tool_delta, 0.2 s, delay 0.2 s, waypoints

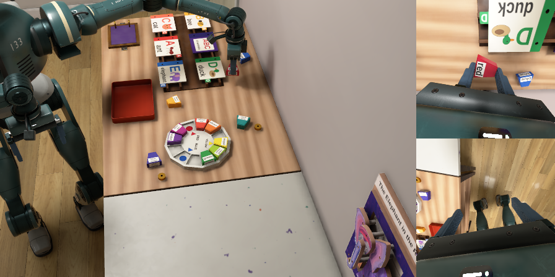R -453 946 843, 0 100 0, -85 0 -52, 110. L 92 1096 1380, 0 100 1, 7 -1 100, 44. Base. Camera 1173, 0 73 68, 100 0 0

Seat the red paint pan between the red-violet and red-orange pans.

R500500500 L537428494500500581497 B500500500
